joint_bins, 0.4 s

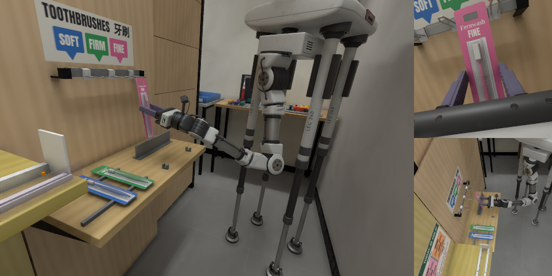R joints -79 17 99 125 -83 -31 54, 693 -247 962, 51 -83 24, -85 -53 -2, 53. Torso joints 619. Base. Camera 1021 472 1120, -63 -70 -33, -75 65 7

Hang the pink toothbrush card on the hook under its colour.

107 120 170 129 85 156 184 120 128 128 128 128
